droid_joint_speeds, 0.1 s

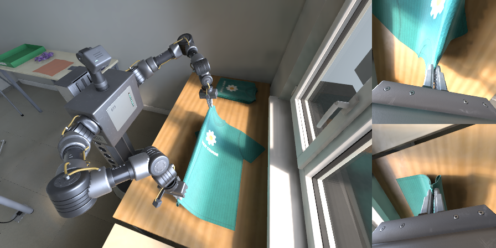R joints 119 39 -118 103 -70 8 61, 572 -307 187, 22 1 -98, -98 -2 -22, 4. L joints 119 42 -116 105 -72 7 63, 561 323 187, 22 0 -98, -98 -2 -22, 4. Torso joints 641. Base. Camera 712 -529 963, -24 62 -75, 94 33 -3

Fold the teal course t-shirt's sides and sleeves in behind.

[0.08, -0.11, 0.05, -0.33, -0.03, 0.07, -0.19, 0.95, 0.08, -0.10, 0.04, -0.34, -0.03, 0.07, -0.23, 0.97, 0.000, 0.000, 0.000, 0.00]
